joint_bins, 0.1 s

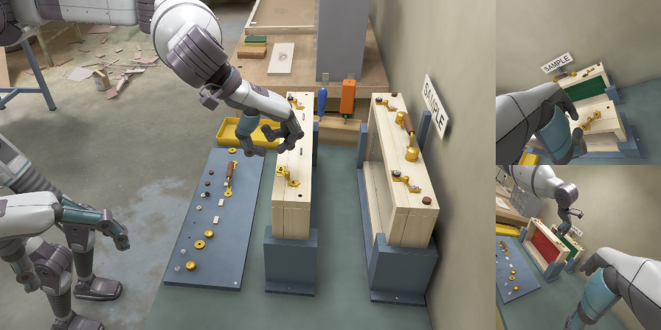R joints 74 99 -54 111 118 -34 -29, 620 -516 347, 25 15 -96, 84 46 30, 119, tips 21 -14 152, 30 130 154, 6 130 155. L joints 110 1 -83 68 45 -92 86, 871 -184 301, 2 0 -100, -93 -37 -2, 8, tips 24 -39 133, 26 -79 136, 9 -55 92. Torso joints 472. Base. Camera 952 -829 783, -16 77 -62, 99 15 -6

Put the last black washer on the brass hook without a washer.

128 128 127 128 128 128 127 255 128 128 128 128 128 128 128 128 128 125 138 131 148 131 130 126 16 128 128 128 128 128 128 128 128 128 129 128 128 128
